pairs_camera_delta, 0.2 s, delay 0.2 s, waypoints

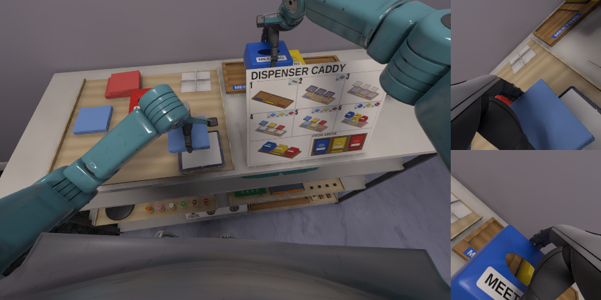R 142 -318 606, 0 51 86, -8 -86 51, 96, tips 16 -23 117, 21 115 119, 4 115 121. L -113 -56 559, 1 54 84, 18 82 -54, 96, tips 16 20 119, 21 -108 123, 4 -106 125. Base. Camera 566, 0 -51 -86

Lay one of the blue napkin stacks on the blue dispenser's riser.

R: position x=+0 y=+0 z=+0 rotation rx=+0.0 ry=+0.2 rz=+0.1 thumb thumb_x=-1 thumb_y=+3 thumb_z=+1 index index_x=-1 index_y=-6 index_z=+2 middle middle_x=+0 middle_y=-6 middle_z=+2 | L: position x=+28 y=+25 z=+22 rotation rx=+0.2 ry=+0.2 rz=+0.1 thumb thumb_x=+0 thumb_y=-3 thumb_z=+1 index index_x=+0 index_y=+5 index_z=+1 middle middle_x=+0 middle_y=+2 middle_z=+0 | base forward=+0 left=+0 turn_left=+0.0
